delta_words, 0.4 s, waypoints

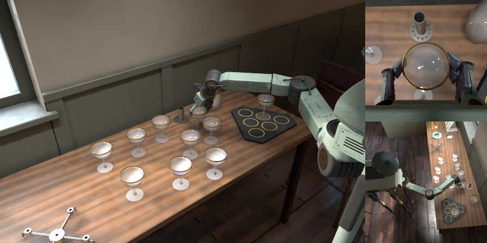R 63 803 1311, -26 89 37, 82 0 57, 89. Base. Camera 900, -1 55 84, 100 1 0

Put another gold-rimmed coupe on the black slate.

R right 10 up 50 tipaway 0 close 8 B500500500
